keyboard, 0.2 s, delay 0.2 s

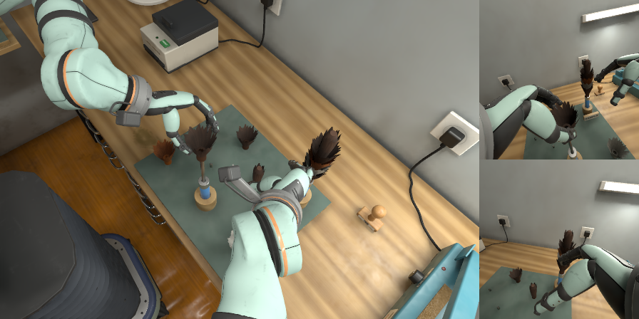R 79 483 243, -28 79 55, 89 1 45, 79, tips 13 -7 104, 17 84 106, 3 86 105. L -45 466 302, 42 84 -36, -65 0 -76, 47, tips 13 -12 104, 18 -74 106, 3 -69 106. Base. Camera 764, 5 87 49, 100 -5 0

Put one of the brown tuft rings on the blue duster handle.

L> a1 f30 x15
